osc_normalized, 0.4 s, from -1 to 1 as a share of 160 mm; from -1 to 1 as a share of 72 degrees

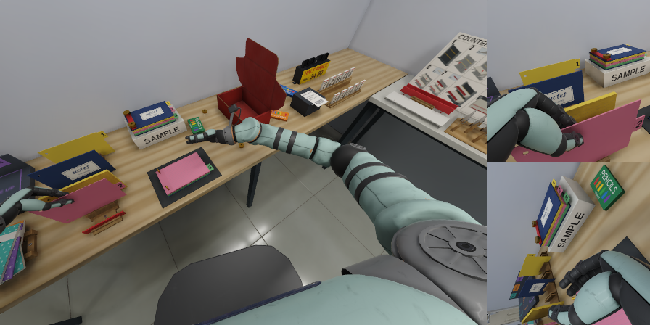R 530 42 148, -21 95 22, 63 30 -71, 24, tips 13 21 105, 18 58 105, 3 57 105. L 410 373 121, 20 -57 -80, -93 -36 3, 0, tips 13 -34 104, 17 -43 105, 4 -44 105. Base. Camera 139 -19 545, 54 -17 -82, -25 -97 4

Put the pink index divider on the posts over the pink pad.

[0.000, 0.000, 0.000, 0.000, 0.000, 0.000, 0.41, 0.000, 0.000, 0.000, 0.000, 0.000, 0.000, 0.000, 0.000, 0.000, 0.003, -0.001, 0.517, 0.000, 0.000, 0.000, 1.00, 0.000, 0.000, 0.000, 0.000, 0.000, 0.000, 0.000, 0.000, 0.000, 0.000, 0.000, 0.000]
